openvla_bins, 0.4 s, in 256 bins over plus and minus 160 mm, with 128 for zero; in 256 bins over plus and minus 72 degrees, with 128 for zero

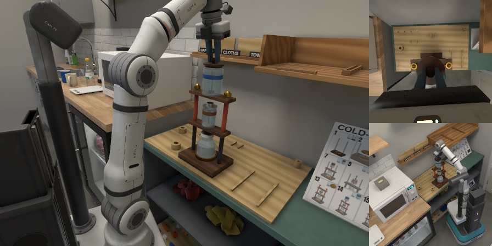R 107 -233 714, 14 82 56, 73 29 -61, 21. Base. Camera 520, 4 -92 -40

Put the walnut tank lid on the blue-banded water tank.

128 131 129 127 127 128 0 128 128 128
